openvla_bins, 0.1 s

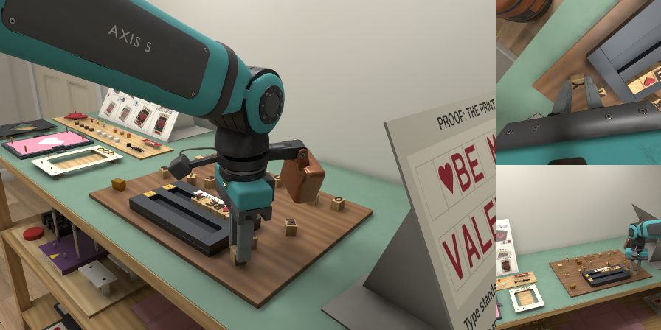R -12 124 544, -3 93 37, -35 -36 87, 23. Camera 351, 3 -93 -37

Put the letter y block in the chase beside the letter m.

128 124 126 128 128 128 0
